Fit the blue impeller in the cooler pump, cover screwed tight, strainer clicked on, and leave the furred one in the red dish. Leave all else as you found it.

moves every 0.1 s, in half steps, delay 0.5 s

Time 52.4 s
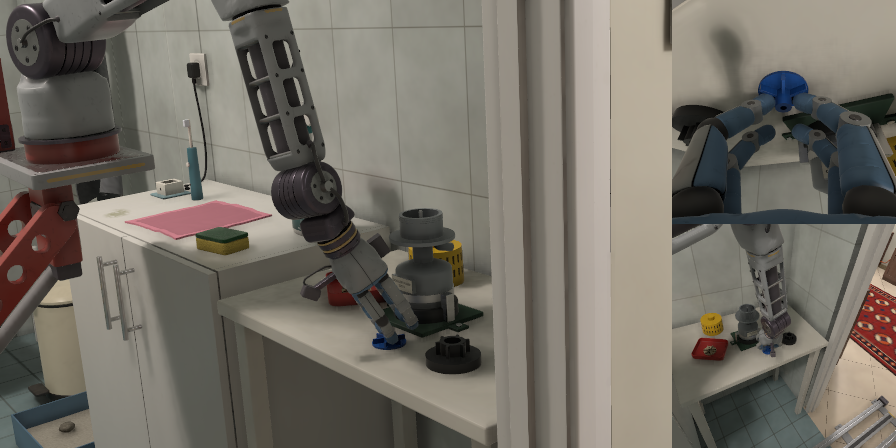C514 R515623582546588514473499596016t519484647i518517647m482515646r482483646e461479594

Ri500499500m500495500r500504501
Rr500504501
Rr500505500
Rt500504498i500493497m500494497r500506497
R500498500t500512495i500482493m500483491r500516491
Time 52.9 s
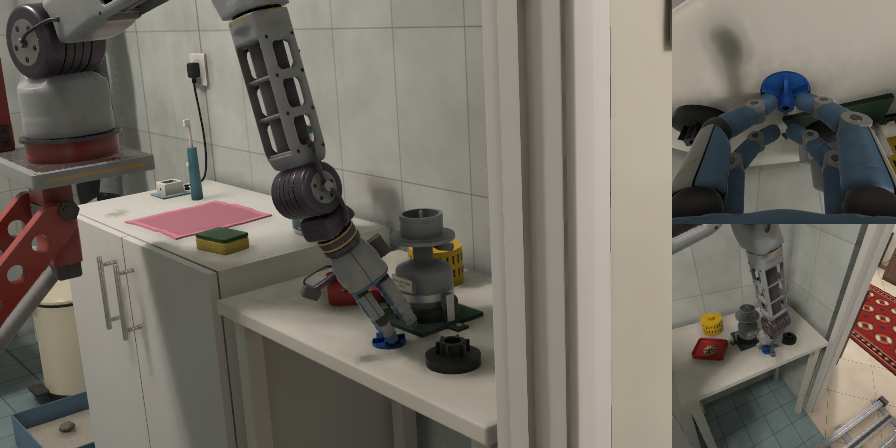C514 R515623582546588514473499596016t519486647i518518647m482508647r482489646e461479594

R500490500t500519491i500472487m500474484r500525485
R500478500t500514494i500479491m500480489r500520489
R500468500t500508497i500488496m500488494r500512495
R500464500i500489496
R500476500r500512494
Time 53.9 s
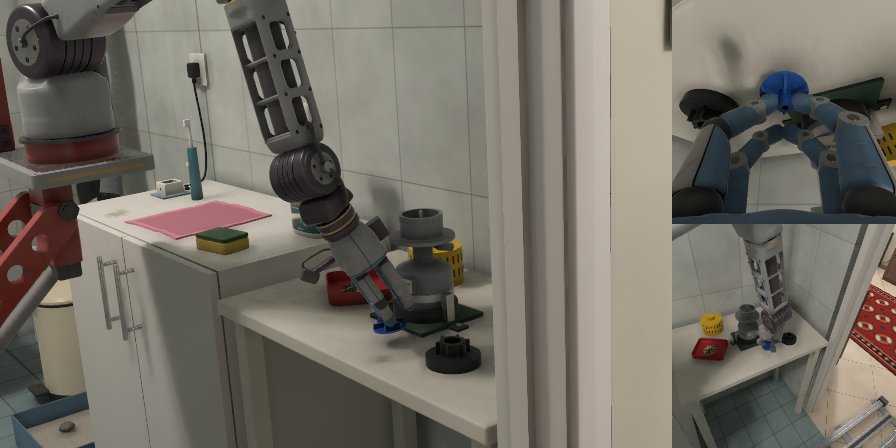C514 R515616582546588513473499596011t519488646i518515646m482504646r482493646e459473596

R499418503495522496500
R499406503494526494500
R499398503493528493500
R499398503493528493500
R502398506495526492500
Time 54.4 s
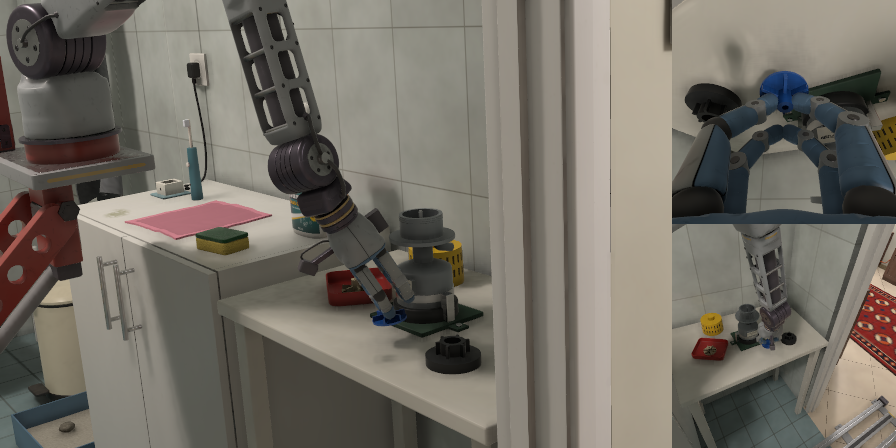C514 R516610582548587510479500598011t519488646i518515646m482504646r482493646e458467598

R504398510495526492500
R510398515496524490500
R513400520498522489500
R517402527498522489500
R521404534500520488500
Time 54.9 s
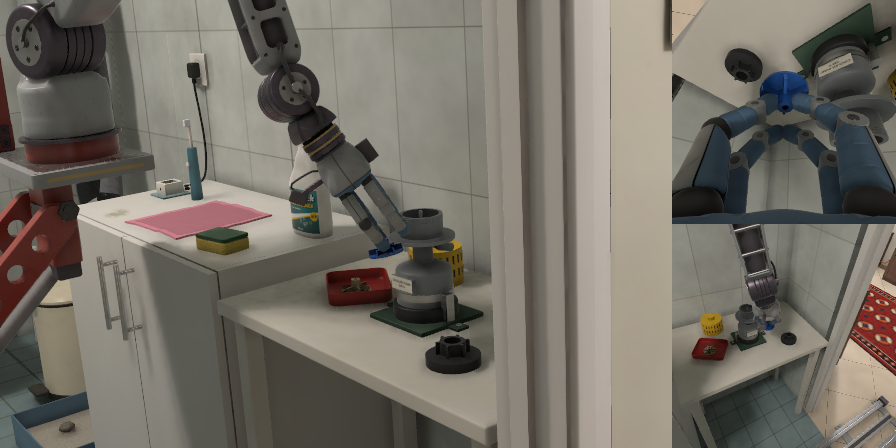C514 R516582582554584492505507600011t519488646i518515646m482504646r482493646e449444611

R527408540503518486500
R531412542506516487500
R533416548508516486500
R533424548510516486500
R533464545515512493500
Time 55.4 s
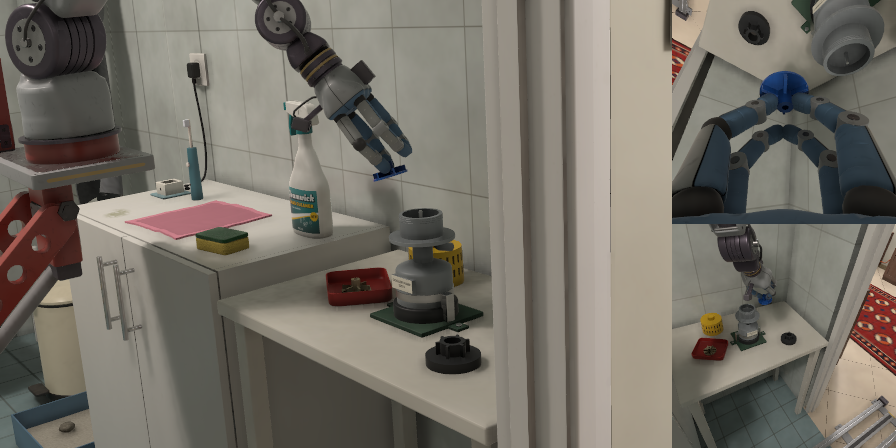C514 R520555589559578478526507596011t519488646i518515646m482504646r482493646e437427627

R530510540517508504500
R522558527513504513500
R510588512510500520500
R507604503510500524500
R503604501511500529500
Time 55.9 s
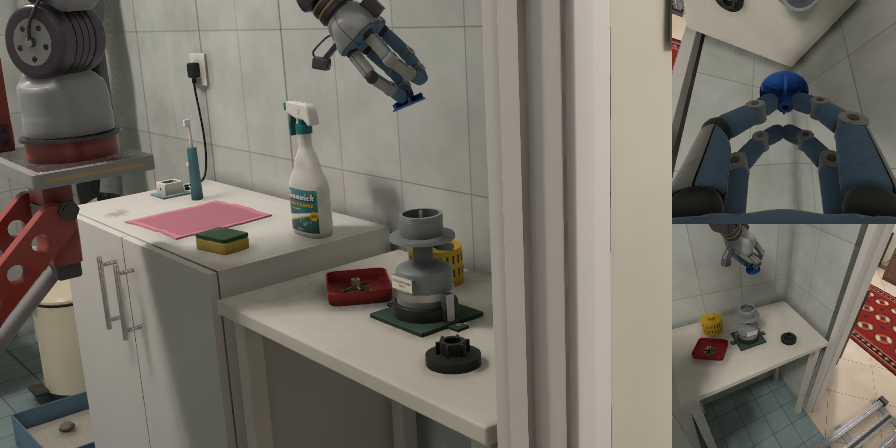C514 R529535601564573476540496592011t519488646i518515646m482504646r482493646e429419639

R502602499510500527500
R502594499508500523500t500510496i500487495m500486493r500514493
R502578499505500516500t500509496i500489495m500488494r500512494
R500560500503500508500
R500532500
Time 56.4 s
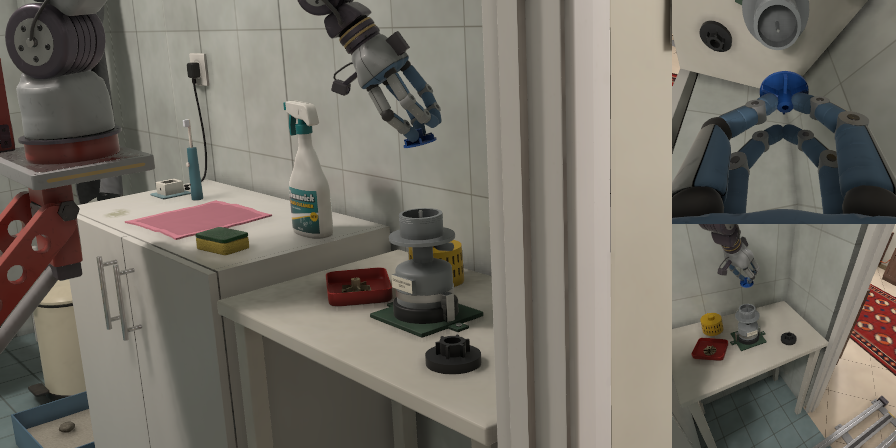C514 R531558605548586483543493590011t519488646i518515646m482504646r482493646e445430635

R500510500i500488496
hold
hold
hold
hold
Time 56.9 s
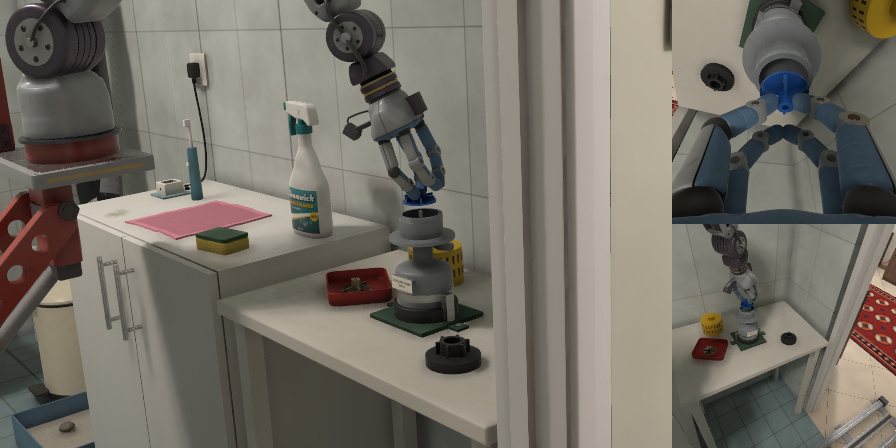C514 R531577605536592487544495590011t519488646i518515646m482504646r482493646e457442631

R500506500503508501500
R500514500506514501500
R502518499
R499516498
R500516500
R500516500i500486494m500486493r500514493
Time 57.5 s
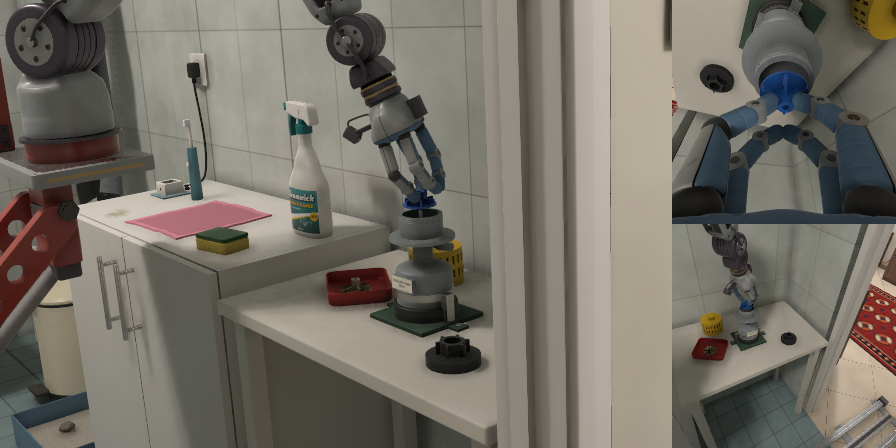C514 R531577604536592487545495589011t519488646i518515646m482504646r482493646e457442631

R500522500t500511495i500483493m500483491r500516491
R500528500t500513494i500481492m500481489r500519490
R502530499t500515493i500478491m500478487r500522488
R502530499t500517492i500476489m500476485r500524486
R502532499t500518491i500473487m500473483r500526484
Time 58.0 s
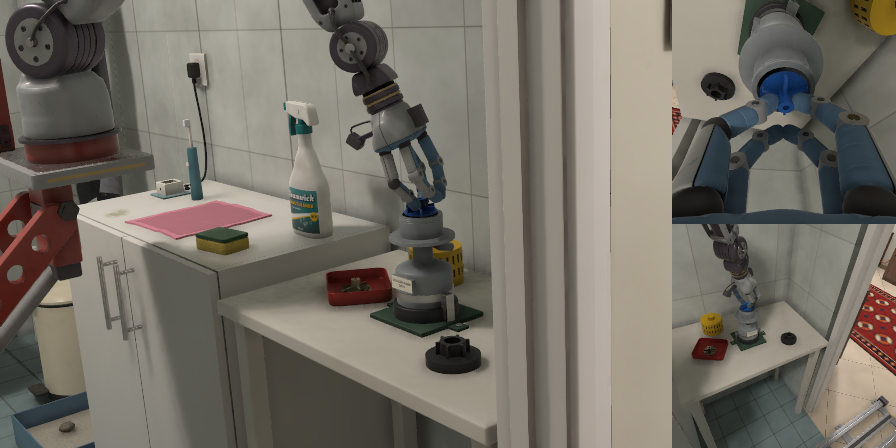C514 R531581604535593487549493587011t518489646i518515646m482504646r482493646e459444630

R503532498
R503532498
R503534498m500474484
hold
R501530497
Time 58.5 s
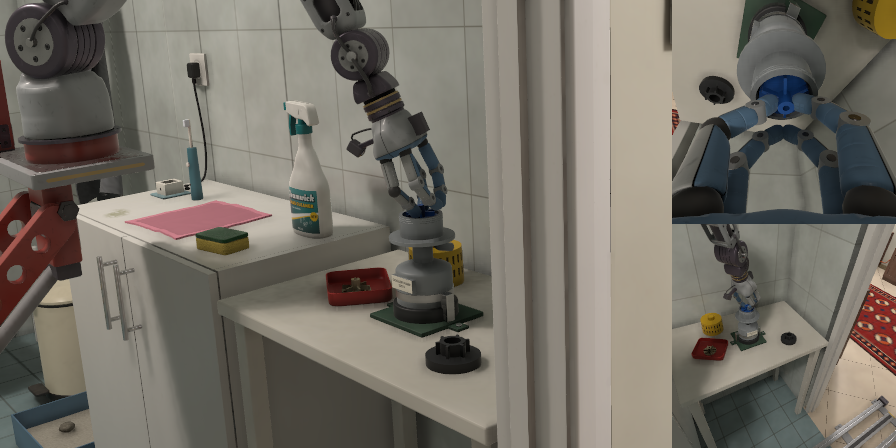C514 R531584604535593488549493587010t518489645i518515645m482504645r482494646e461447630

R499514498
R496498498
R496496498
hold
hold
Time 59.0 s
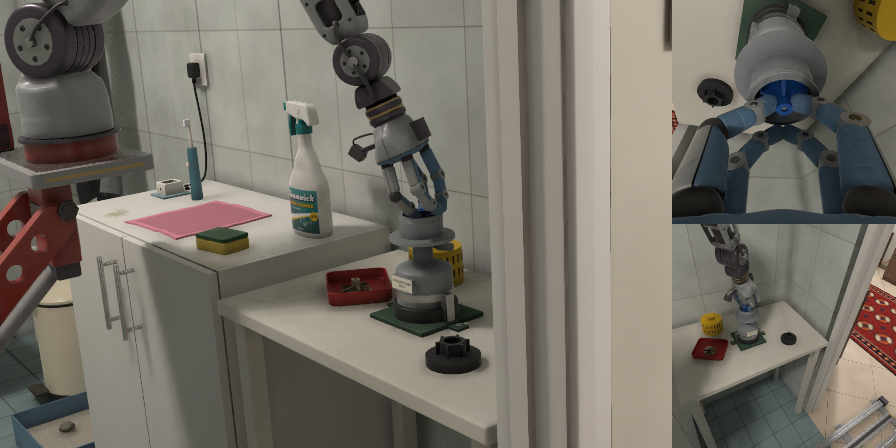C514 R532585604534593488549493587010t518487645i518514644m482503645r482494645e461448629

Rt500512495i500482492m500481490r500519490
Rt500507498i500489497m500488495r500512495
R501500497i500489496
R501500497t500509497i500487495m500486493r500513494
Rt500511495i500483493m500483491r500516492
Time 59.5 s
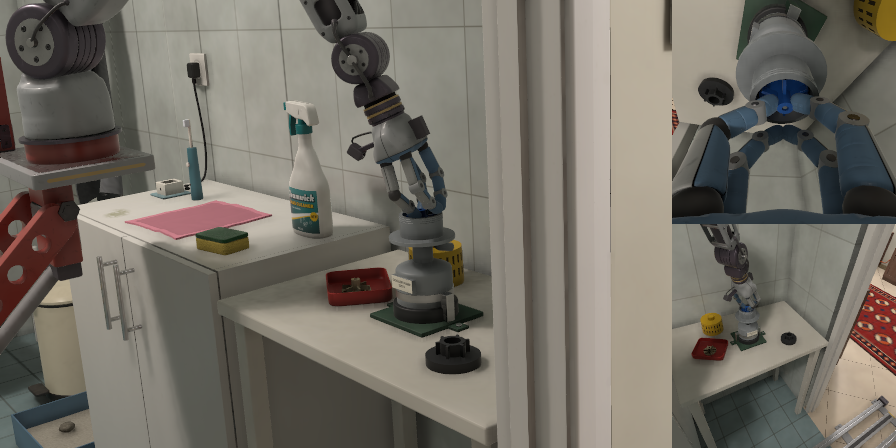C514 R531585604535593487549493587009t518489645i518514645m482503645r482494645e461447630

Rt501513494i500480491m500481489r500519490
Rt501514493i500477489m500478487r500522488
Rt500511495i500481492m500482490r500518491
R502500499502502499500t500504499i500493498m500494498r500506498
R502500499502504499500t499499500i500501500m500501500r500499500
hold
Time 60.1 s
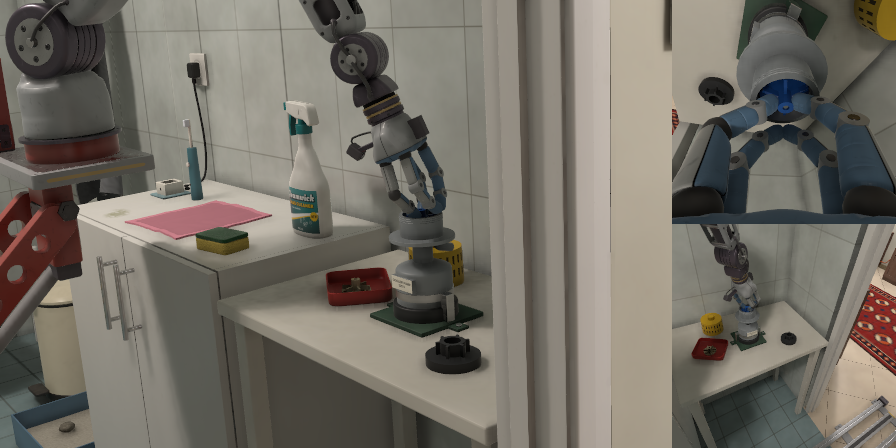C514 R531585604535593487549493587010t518489646i518515646m482504646r482493646e461447630

R502498499t500499500i500501500m500501500r500499500
R500486500t500499500
R500472500t500497500i500502500m500503500r500498500
R500466500t500493500i500507500m500508500r500492500
R500470500t500490500i500510500m500515500r500487500
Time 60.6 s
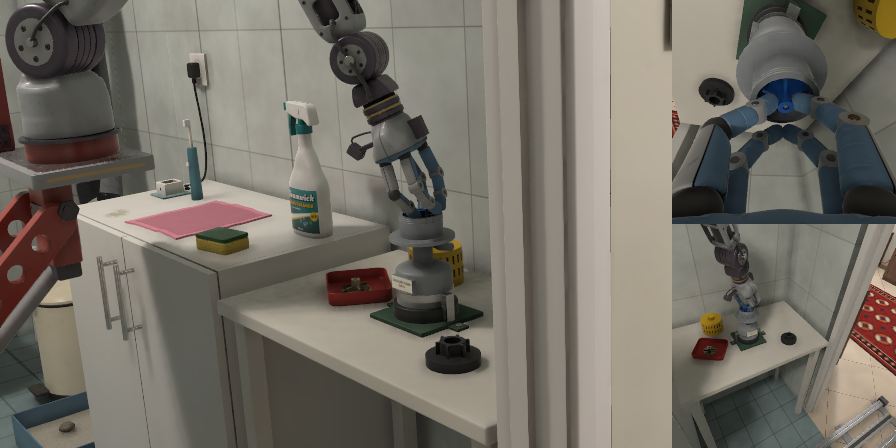C514 R531585604535593488551492586013t518487646i518516646m482505646r482492647e461447629

R500480500t500489500i500512500m500518500r500485500
Rt500489500i500512500m500517500r500486500
Rt500490500i500512500m500514500r500487500
Ri500507500r500492500
Rt500498500i500503500
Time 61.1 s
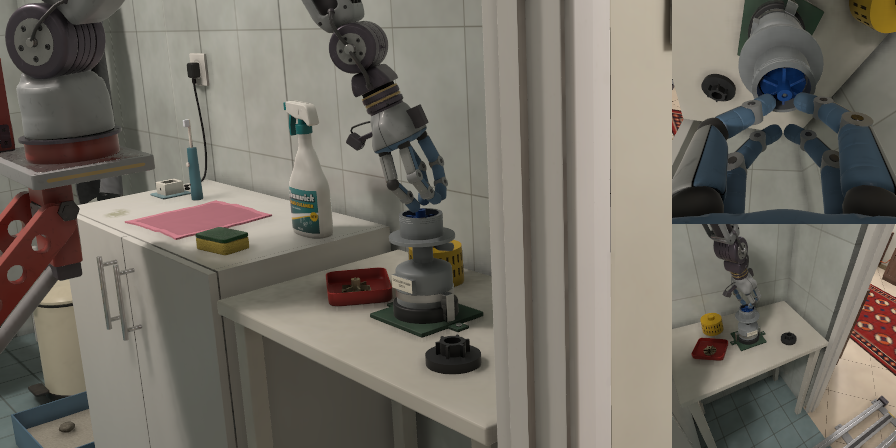C514 R531579604535593487551492586023t518482646i518521646m482510646r482487646e457443631

Ri500499500
R499494498498492504500t500497500i500503500m500505500r500495500
R500480496494478509500t500493500i500506500m500508500r500492500
R502472492491468513500t500490500i500510500m500510500r500490500
R503474486491466513500t500489500i500511500m500511500r500489500
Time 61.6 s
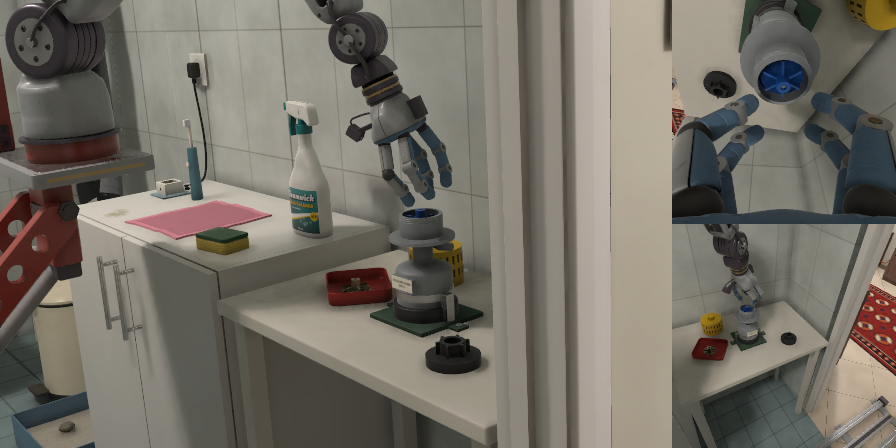C514 R531577604535593487551492586053t518467646i518536646m482532646r482468647e457442631

R503482482491466513500t500490500i500511500m500511500r500489500
R501488476492466514500i500506500
R503494467492466514500i500502500m500504500
R505500459494466513500
R505506452494466513500
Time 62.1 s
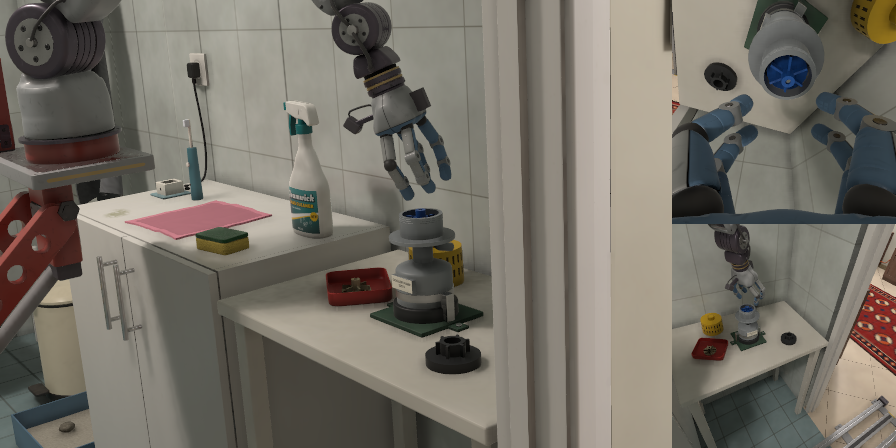C514 R531573603531594489535500594069t518459646i518543646m482541647r482459647e455440630

R504514443494466513500
R504520439495466515500
R505524440497464514500
R505524445499464513500
R505522447499466513500
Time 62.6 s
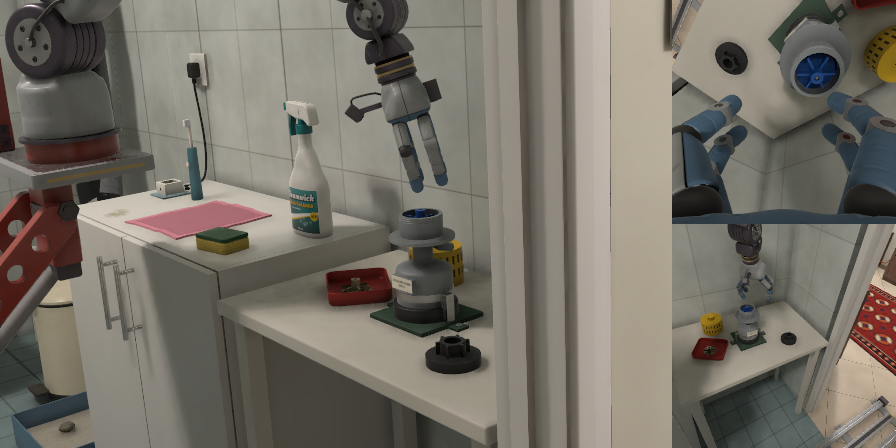C514 R532571594522597491503508600084t518451646i518551646m482550647r482450647e456444625

R504522450500466512500
R504524455502464511500
R503526460501464509500
R504528465501464509500
R503532467503466508500
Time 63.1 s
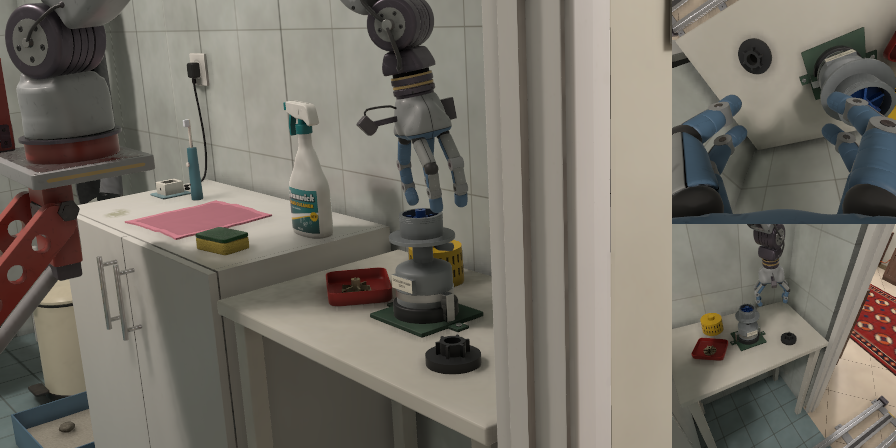C514 R533577578512599494468509594084t518451646i518551646m482550647r482450647e461455615

R503540467503468508500
R503556467502478506500
R505582466
R502600470500500500500
R500606481
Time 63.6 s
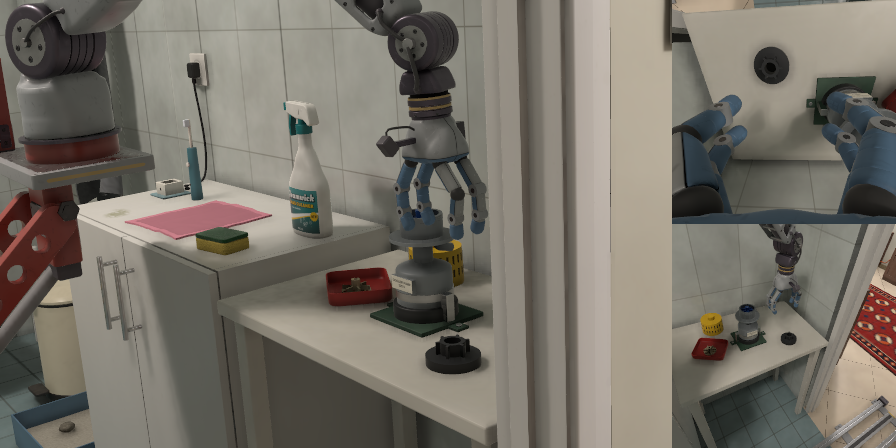C514 R533584567503600498438504578084t518451646i518551646m482550647r482450647e465468608

R500594493500502500500
R502576499
R502550499
R500522500
hold
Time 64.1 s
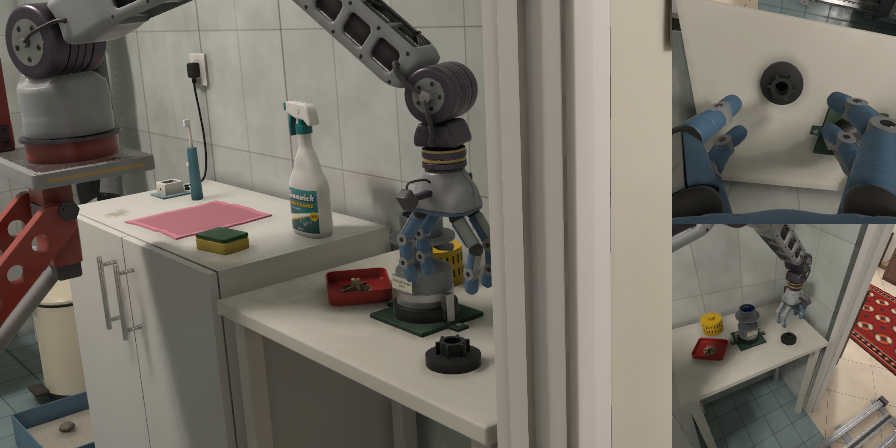C514 R534604559500600500428500570084t518451646i518551646m482550647r482450647e469490601

hold
hold
hold
R501500502
hold
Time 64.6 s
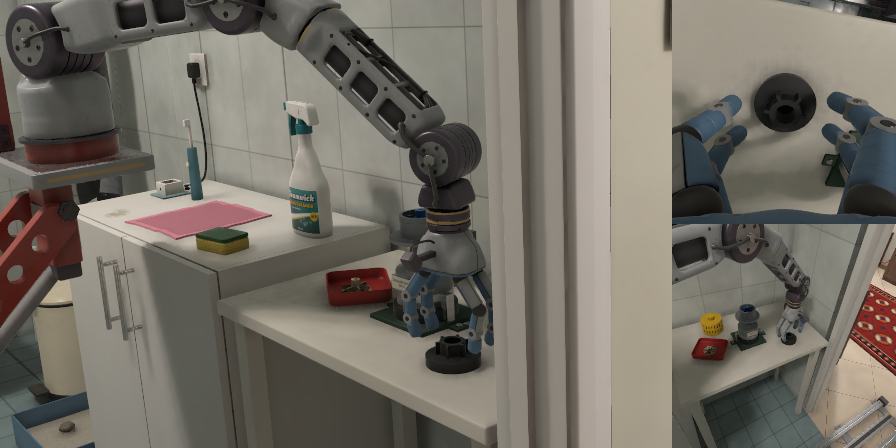C514 R534619558500600500429500570084t518451646i518551646m482550647r482450647e470500600

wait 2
R498520501t500505500i500496500m500497500r500503500
R498540501t500506500i500494500m500495500r500505500
R500542500m500495500
R502530499i500494500m500495500r500505500
R500518500i500495500m500495500r500505500
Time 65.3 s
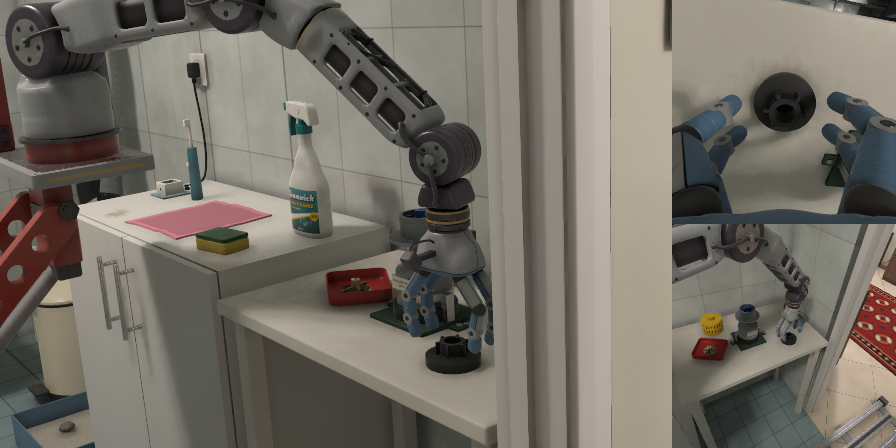C514 R534619559500600500429500570084t518451646i518551646m482550647r482450647e470500600

Rt500501500i500495500m500495500r500505500
Rt500505500i500495500m500495500r500505500
Ri500495500m500495500r500505500
R498502501500500500500t500501500i500499500m500499500r500501500
Rt500515498i500477496m500477496r500523496
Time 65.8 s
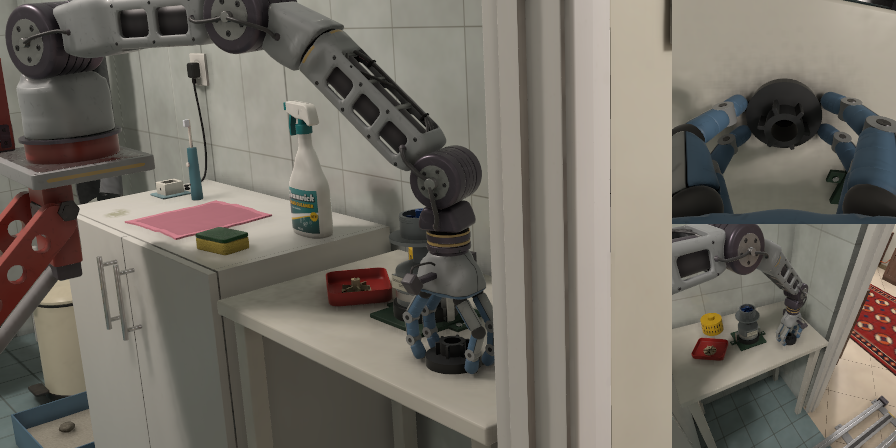C514 R534627559500600500429500570071t518456646i518543646m482543647r482456647e471507600

Rt500531493i500456486m500456486r500544487
Rt500542485i500444474m500444474r500557475
Rm500445475
Rt500540486
R500496500r500555476
R500474500
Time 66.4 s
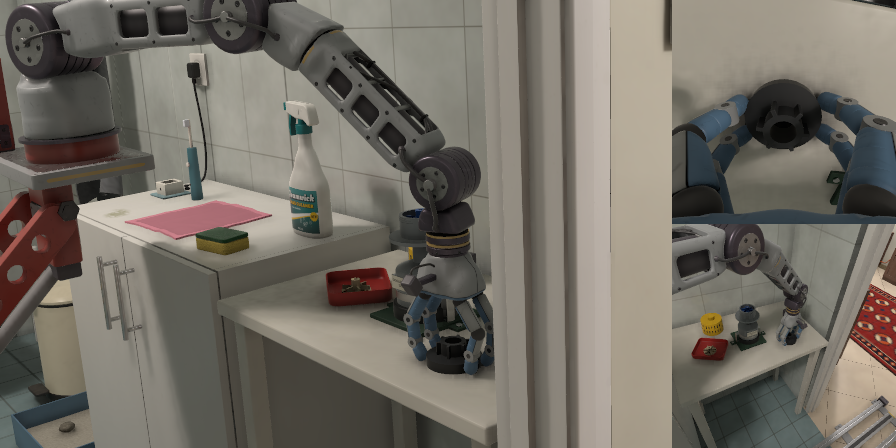C514 R534627559500600500429500570064t518459646i518539646m482539646r482459646e471507600

R500444500
R500416500
R500400500
R500390500
R500390500
R500392507
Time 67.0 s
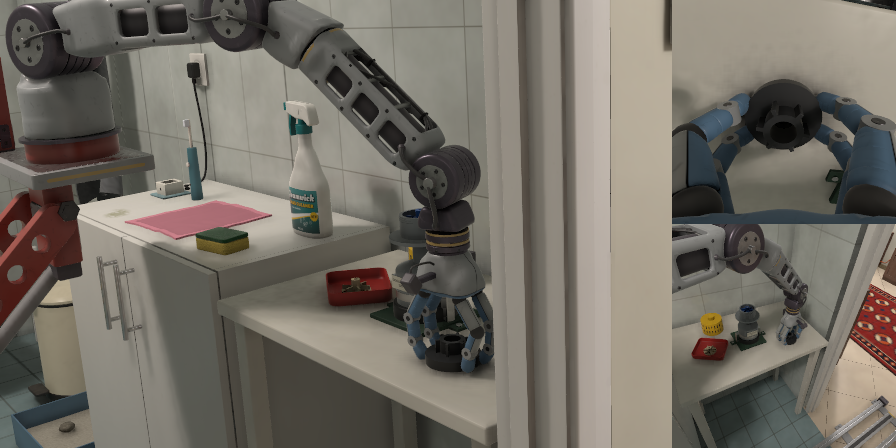C514 R534623559500600500429500570062t519461646i518539646m482539646r482460646e470501600

R499396517500498500500
R496404538500496500500
R492420559501492502500
R490448582501488502500
R488478597501486502500
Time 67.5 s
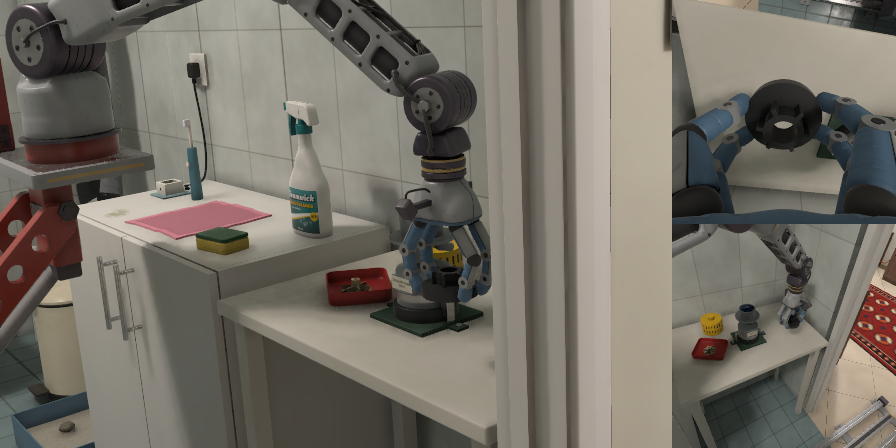C514 R534595559500600500429500570062t519461646i518539646m482539646r482460646e466479603

R486498606500486500500
R487508607500484500500
R488512605500484500500
R491516598501484502500
R493520575503488501500
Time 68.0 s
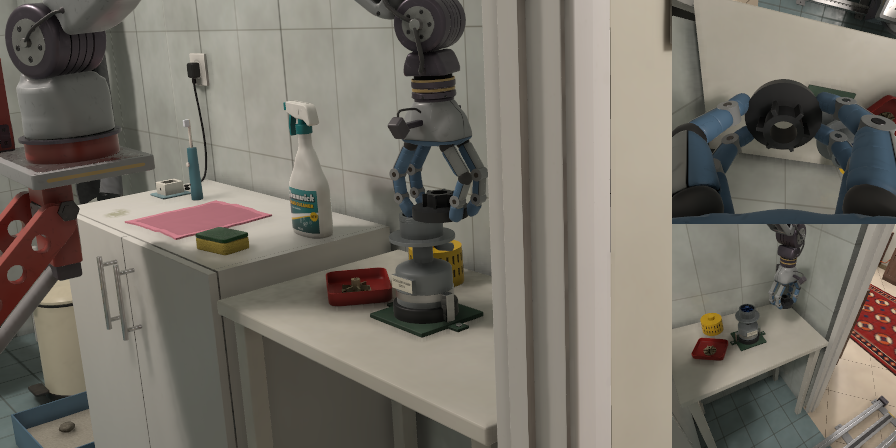C514 R532575574500600500424500565062t519461646i518539646m482539646r482460646e463458614

R495524548502492499500
R495516522
hold
R500500500
hold
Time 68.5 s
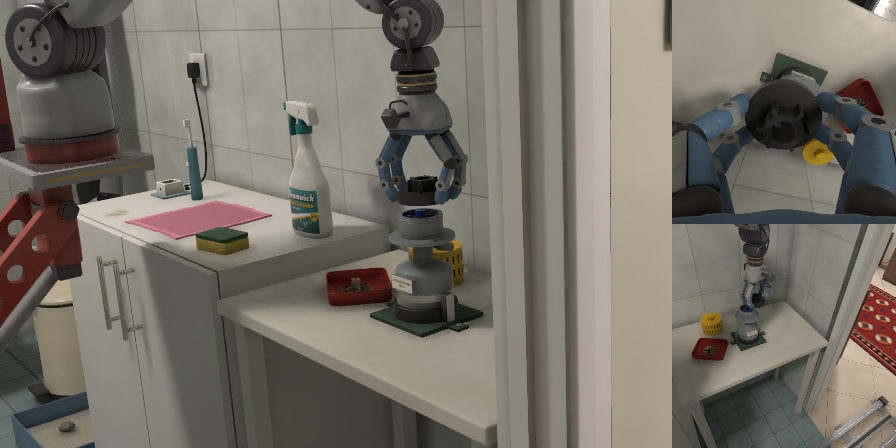C514 R529578602500600500415500553062t519461646i518539646m482539646r482461646e463451628

R500502500i501445474m501445475r501555476
R500514500i501445474m501445475r501555476
R502524499i501445474m501445475r501555476
R503524501i501445474m501445475r501555476
R500518500500504500500i501445474m501445475r501555476
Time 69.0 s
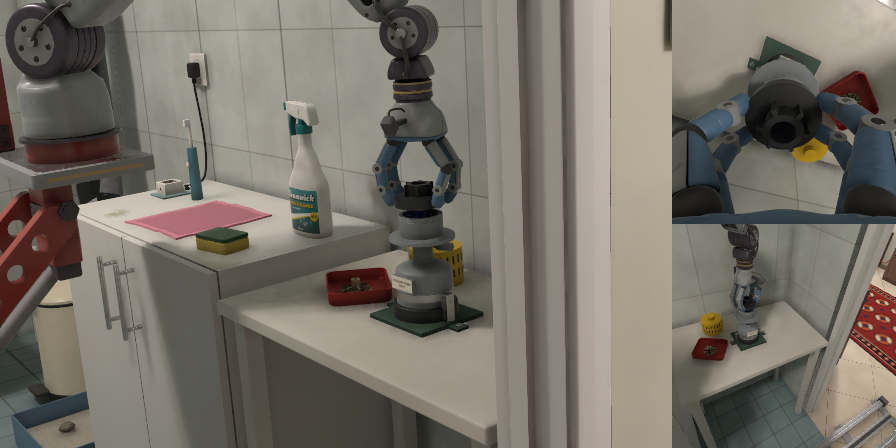C514 R528581607501600500414500551062t519461646i518539646m482539646r482461646e464451629

R500510500500522500500i501445474m502445475r502555476
R500504500500548500500i502445474m502445475r502554476
R500506500500576500500i502445474m502445475r502554476
R500506500500600500500i502445474m502445475r502554476
R500506500500610500500i502445474m502445475r502554476
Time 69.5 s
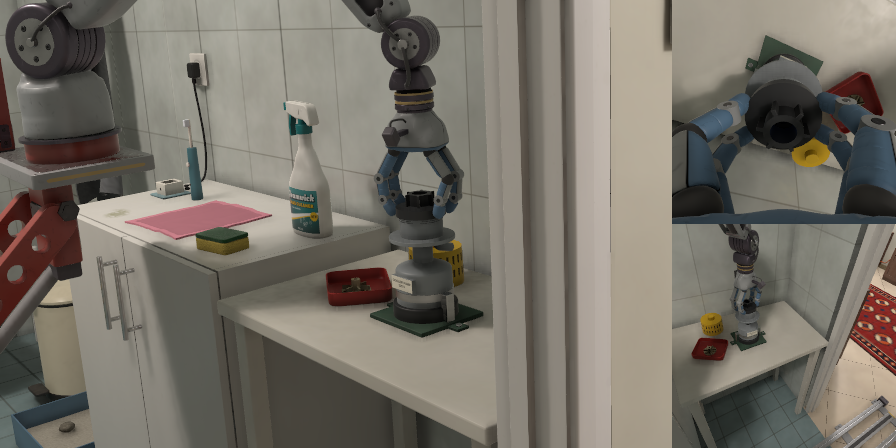C514 R529585607500600500415500552062t519461646i518539646m482539646r482461646e466454628

R500506500500612500500i502445474m502445475r502554476
R500506500500612500500i502445474m502445475r502554476
R500506500500610500500i502445474m502445475r502554476
R500506500500610500500i502445474m502445475r502554476
R500506500500612500500i502445474m502445475r502554476
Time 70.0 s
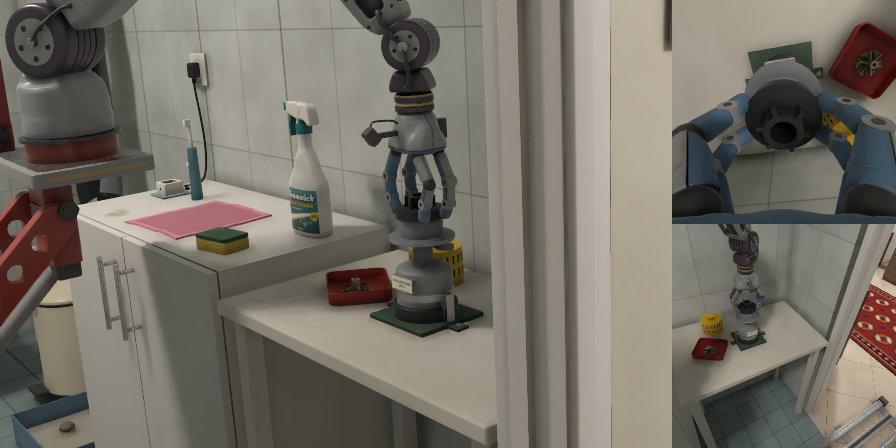C514 R529585607500600500472500596062t519461646i518539646m482539646r482461646e466455628

R498506501500612500500i502445474m502445475r502555476
R498506501500612500500i502445474m502445475r502555476
R498506501500612500500i502445474m502445475r502555476
R498506501500612500500i502445474m502445475r502555476
R498506501500612500500i502445474m502445475r502555476
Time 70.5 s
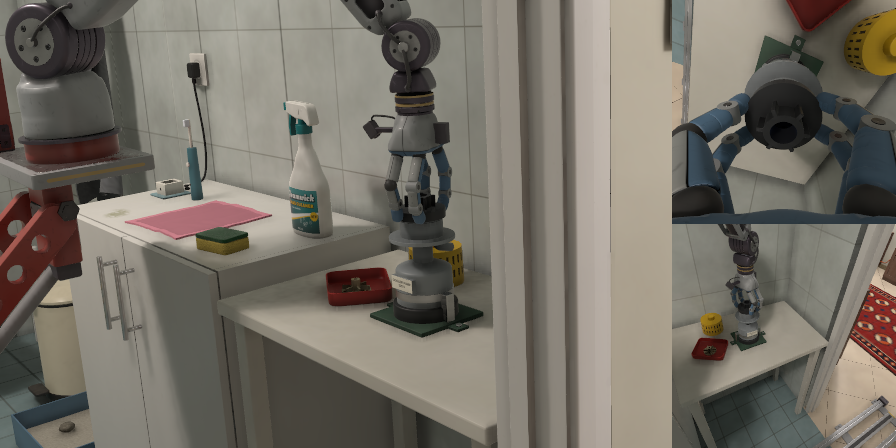C514 R529585607500600500569500573062t519461646i518539646m482539646r482461646e466455628

R498506501500612500500i502445474m502445475r502554476
R498506501500610500500i502445474m502445475r502554476
R498506501500610500500i502445474m502445475r502554476
R498506501500612500500i502445474m502445475r503554476
R498506501500612500500i503445474m503445475r503554476
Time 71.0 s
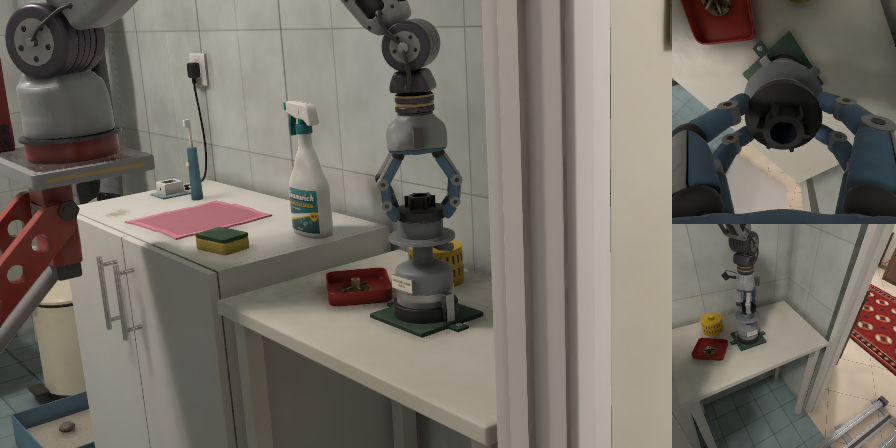C514 R529586607500600500597500477062t519461646i518539646m482539646r482461646e466455628

R498506501500612500500i503445474m503445475r503554476
R499506503500612500500i503445474m503445475r503554476
R499506503500612500500i503445474m503445475r503554476
R499506503500612500500i503445475m503445475r503554476
R500506500500612500500i503445475m503445475r503554476
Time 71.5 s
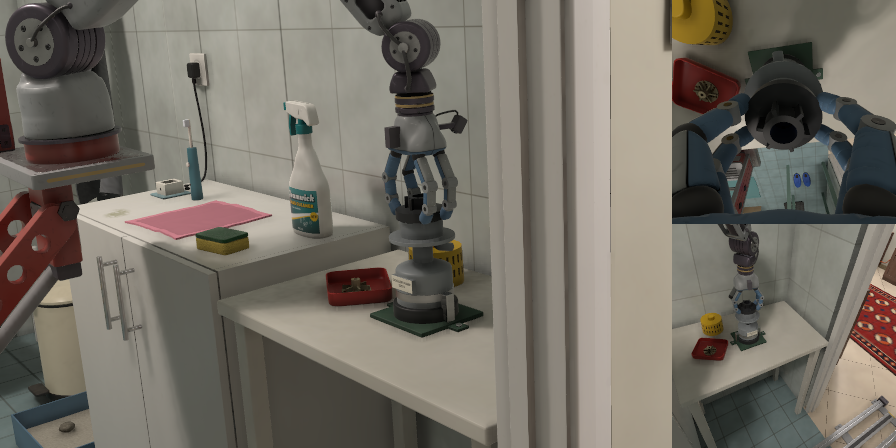C514 R529586607500600500530500405062t519461646i518539646m482539646r482461646e466455628

R500506500500610500500i503445475m503445475r503554476
R501506502500610500500i503445474m503445475r503554476
R501506502500608500500i503445474m503445475r503554476
R501506502500594500500i503445475m503445475r503554476
R500506500500572500500i503445475m503445475r503554476
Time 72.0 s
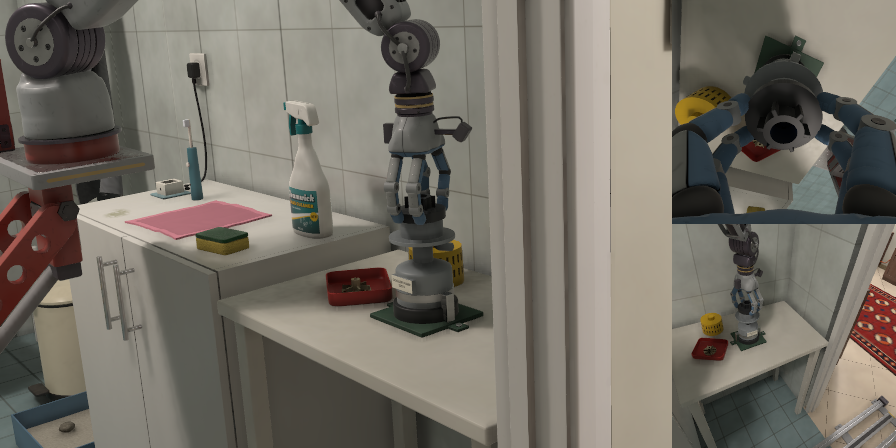C514 R529586607500600500432500426062t519461646i518539646m482539646r482461646e466455628

R500504500500540500500i503445475m503445475r503554476
Ri503445474m503445475r503554476
Ri503445474m503445475r503554476
Ri503445474m503445475r503554476
Rt499530492i503456485m503456485r503543486
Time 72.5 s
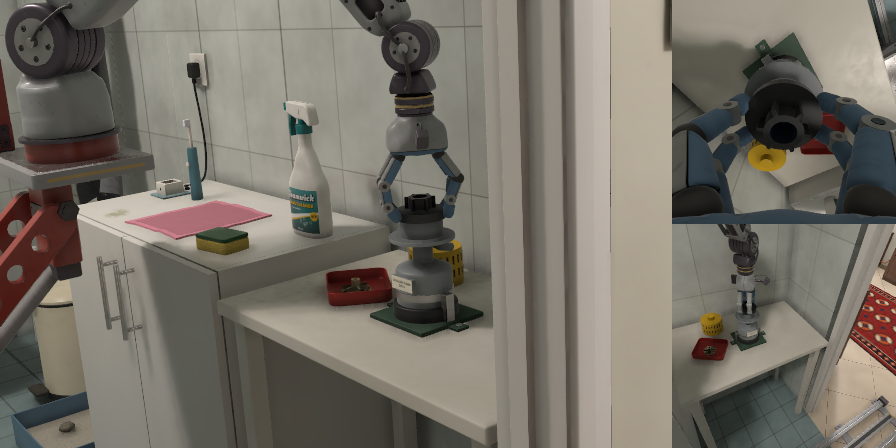C514 R529586607500600500400500506062t519461646i518539646m482539646r482461646e466455628

R500506500500502500500t499511499i501484498m501484498r501516498
Rt500499500i500500501m500500501r500500501
R500506500500502500500
Ri500499500m500499500r500499500
Rt501500500i500499500m500499500
R500502500500496500500t500498500i500502500m500502500r500498500
R500502500500480500500t500494500i500505500m500505500r500495500
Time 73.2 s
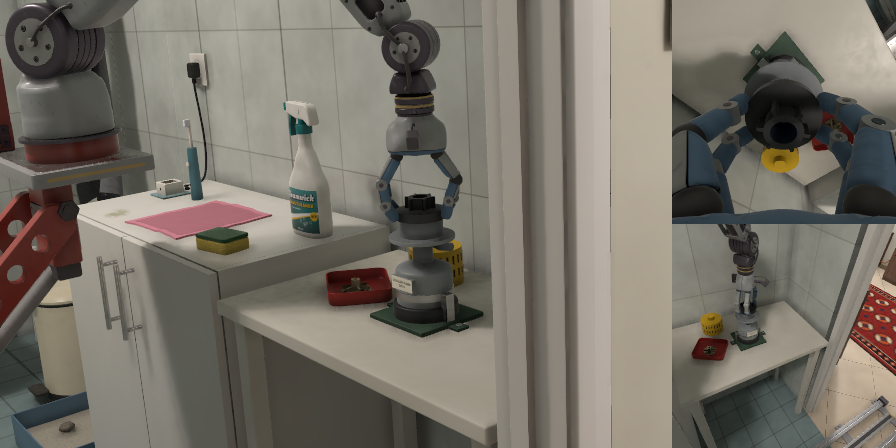C514 R529586607500600500401500513064t519460646i518540646m482540646r482460646e466455628

R500502500500458500500t499494501i500506500m500506500r500495500
R500500500500430500500t499497501i500503500m500503500r500497500
R500498500500410500500t499500500
R500500500500402500500r500501500
R500500500500400500500t500501500
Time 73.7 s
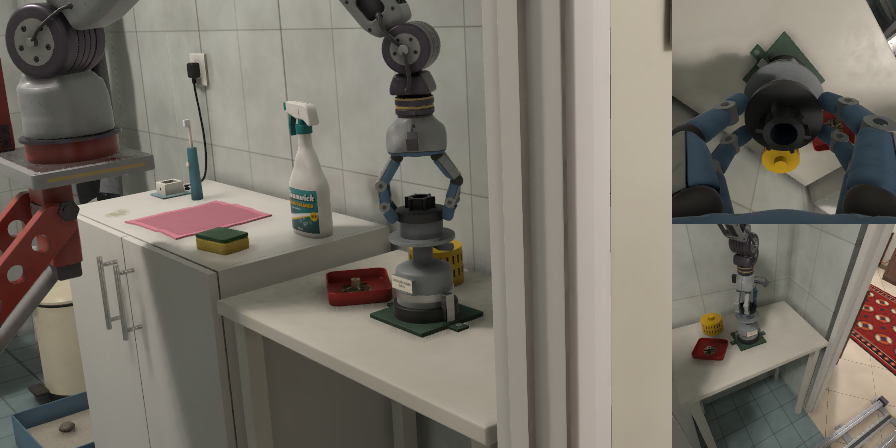C514 R529586607500600500401500510069t520457646i518543647m482542647r482457647e466455628

R500500500500398500500
R500500500500398500500
R500500500500400500500
R500500500500400500500
R500500500500400500500
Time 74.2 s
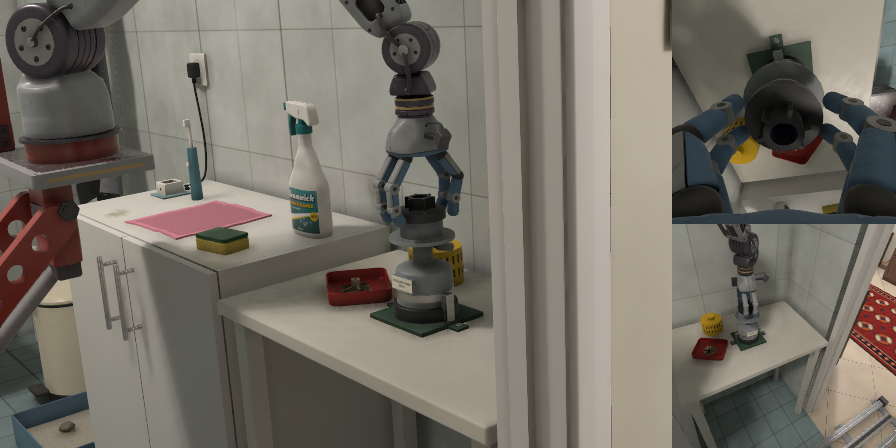C514 R529587607500600500420500440077t518454646i518546647m482546647r482454647e466455628

R500500500501400502500
R500500500501400502500
R500500500500400500500
R500500500500398500500
R500500500500398500500
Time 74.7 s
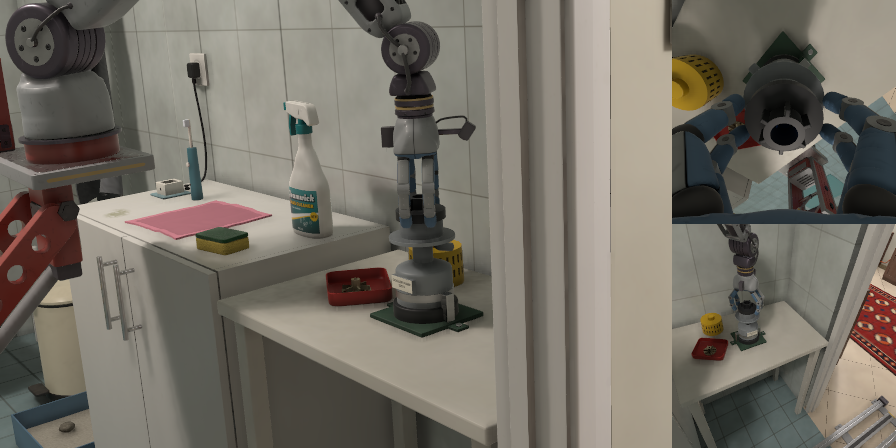C514 R529587607501600500503500400077t519454647i518546647m482546647r482454647e466455628

R500500500500400500500
R500500500500404500500
R500500500500418500500
R500500500500436500500
R500500500500464500500
